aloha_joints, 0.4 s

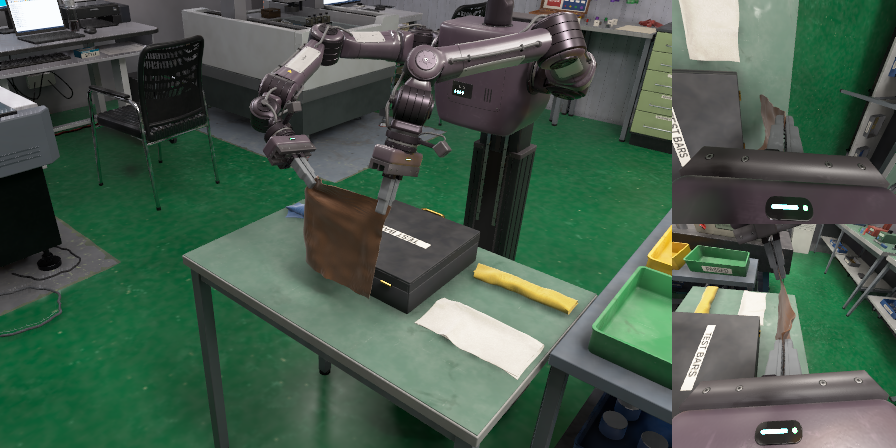R joints 98 30 -114 57 -17 55 -120, 696 -67 274, 12 85 -52, 98 -1 21, 2. L joints 118 14 -125 64 -61 20 53, 696 132 280, 36 0 -93, 93 -1 36, 2. Torso joints 710. Base. Camera 1509 734 797, -65 -58 -48, -67 74 1
[2.053, 0.238, -2.190, 1.116, -1.068, 0.348, 0.926, 0.02, 1.710, 0.516, -1.994, 0.988, -0.298, 0.955, -2.096, 0.02, 0.710, 0.000, 0.000, 0.000]

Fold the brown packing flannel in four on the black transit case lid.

[2.044, 0.301, -2.195, 1.264, -1.006, 0.241, 1.002, 0.00, 1.680, 0.577, -2.000, 1.097, -0.256, 0.862, -2.147, 0.00, 0.710, 0.000, 0.000, 0.000]
